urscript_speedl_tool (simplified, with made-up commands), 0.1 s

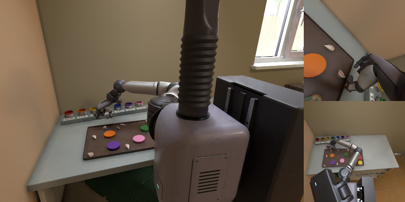R -256 405 809, 0 100 0, -99 0 -12, 16, tips 14 19 90, 14 58 91, 5 36 62, -9 34 55. Base. Camera 461, 0 35 94, 100 0 0

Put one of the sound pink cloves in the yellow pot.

speedl(in_tool([0.003, 0.000, 0.005, 0.03, 0.02, -0.05]), a=5)
rq_move(208)
set_thumb([0.000, 0.000, 0.000])
set_index([0.000, 0.000, 0.000])
set_middle([0.000, 0.000, 0.000])
set_ring([0.000, 0.000, 0.000])
set_base([0.000, 0.000, 0.00])
